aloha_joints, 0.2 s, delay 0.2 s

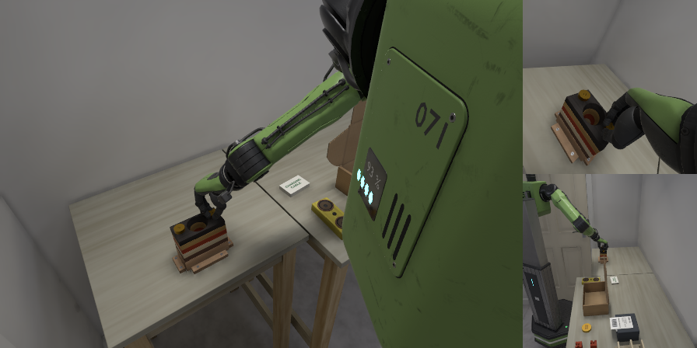R joints -41 55 114 -52 83, 295 -428 123, 2 -1 -100, 79 -62 2, 5, tips 18 39 122, 23 56 123, 6 64 125, -10 41 61. Torso joints 930. Base. Camera 212 136 686, -5 -78 -62, -100 8 -2
[-0.724, 0.957, 1.995, -0.905, 1.452, 0.06, 0.018, 0.039, 0.122, 0.023, 0.056, 0.123, 0.006, 0.064, 0.125, -0.010, 0.041, 0.061, 0.930, 0.000, 0.000, 0.000]

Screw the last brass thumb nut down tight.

[-0.653, 0.878, 2.007, -1.076, 1.504, 0.00, 0.017, 0.053, 0.117, 0.022, 0.051, 0.122, 0.006, 0.052, 0.121, -0.010, 0.042, 0.057, 0.930, 0.000, 0.000, 0.000]
